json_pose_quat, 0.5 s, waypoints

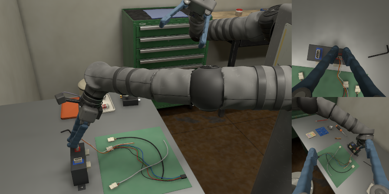R 412 -111 437, 49 72 -50, 87 -34 37, 124. L 769 8 107, 43 10 -90, 22 -98 0, 10. Camera 563 647 661, -5 -86 -51, -100 5 1
{"right": {"position": [0.412, -0.111, 0.437], "rotation": [0.131, -0.658, -0.561, -0.484], "gripper": 0.124}, "left": {"position": [0.769, 0.008, 0.107], "rotation": [0.025, -0.968, -0.106, -0.225], "gripper": 0.010}}

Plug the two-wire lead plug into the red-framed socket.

{"left": {"position": [0.765, 0.007, 0.089], "rotation": [0.025, -0.969, -0.106, -0.222], "gripper": 0.005}}
